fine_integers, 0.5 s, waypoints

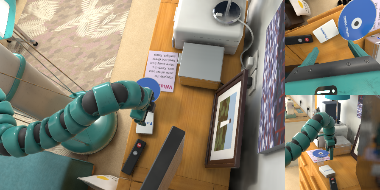R 711 -95 1211, 7 6 -100, 12 99 7, 96. Camera 871 -332 2122, -20 30 -93, 97 22 -13
71074,-9489,121053,1808,30727,962,9591

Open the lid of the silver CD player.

77728,729,124745,7637,26942,4082,7092
